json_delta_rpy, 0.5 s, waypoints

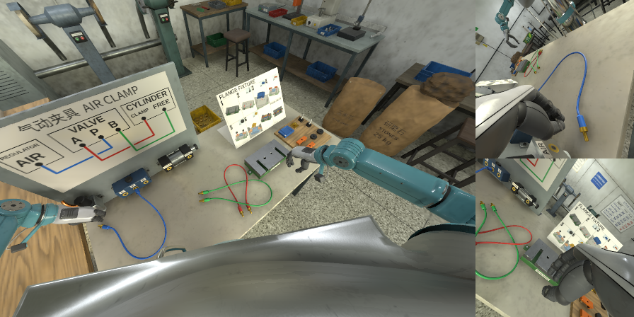R 381 -301 162, 0 0 -100, 91 42 0, 20, tips 15 29 124, 24 64 126, 6 64 125. L 345 498 66, 16 8 -98, -6 100 7, 0, tips 17 -41 123, 23 -52 126, 6 -48 125. Base. Camera 92 -13 716, 55 -10 -83, -18 -98 0

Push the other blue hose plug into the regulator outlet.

{"right": {"position": {"x": 0.1, "y": -0.1, "z": -0.1}, "thumb": {"thumb_x": -0.4, "thumb_y": -0.1, "thumb_z": 0.0}, "index": {"index_x": 0.2, "index_y": 0.8, "index_z": 0.0}, "middle": {"middle_x": 0.0, "middle_y": -0.1, "middle_z": 0.0}}, "left": {"position": {"x": -26.3, "y": -14.4, "z": 0.1}, "rotation": {"roll": -0.1, "pitch": 0.0, "yaw": 0.0}, "thumb": {"thumb_x": -1.2, "thumb_y": -2.9, "thumb_z": 0.0}, "index": {"index_x": -1.1, "index_y": 3.0, "index_z": -1.2}, "middle": {"middle_x": 0.0, "middle_y": 0.6, "middle_z": -0.7}}, "base": {"forward": 0.1, "left": 0.1, "turn_left": 0.0}}
